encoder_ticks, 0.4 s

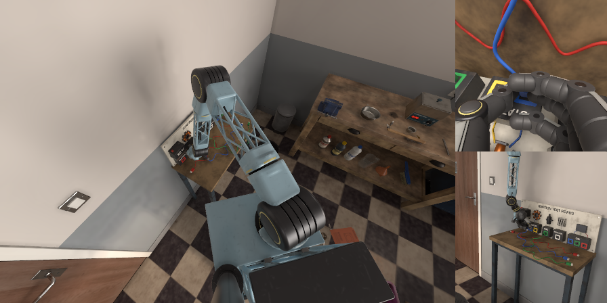R joints -15 73 11 106 11 -33 -132, 700 290 66, 51 22 -83, -65 73 -21, 11, tips 0 -30 180, 30 -18 147, 0 5 170, -30 -18 150. Torso joints 853. Base. Head -13 58. Camera 6 187 1139, 51 -11 -85, -22 -98 0
1880,2879,2174,3250,2178,1675,551,11,0,-30,180,30,-18,147,0,5,170,-30,-18,150,853,0,0,2048,1903,2713

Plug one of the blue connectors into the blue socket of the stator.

1872,2877,2171,3239,2191,1695,550,0,0,-14,175,30,-17,147,0,-12,161,-30,-18,150,853,0,0,2048,1903,2713
